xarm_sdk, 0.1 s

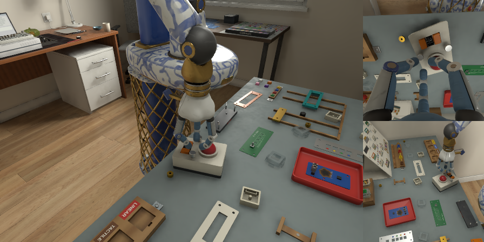R 367 -237 101, -1 1 -100, 28 96 0, 23, tips 0 -20 147, 17 10 147, -17 9 147. Base. Camera 709 -555 480, -65 52 -56, 63 78 -2
arm.set_servo_cartesian([366.5, -237.1, 100.6, 179.8, -0.7, 163.6])
arm.set_gripper_position(136)
arm.move_thumb(0.0, -19.8, 146.7)
arm.move_index(16.6, 9.8, 146.7)
arm.move_middle(-16.5, 9.4, 146.7)
base.move(0.0, 0.0, 0.0)

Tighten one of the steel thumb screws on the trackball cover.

arm.set_servo_cartesian([365.7, -241.4, 100.4, 179.8, -0.7, 161.9])
arm.move_thumb(0.0, -19.8, 147.3)
arm.move_index(16.8, 9.5, 147.1)
arm.move_middle(-16.9, 9.5, 146.9)
base.move(-0.1, -0.1, 0.0)
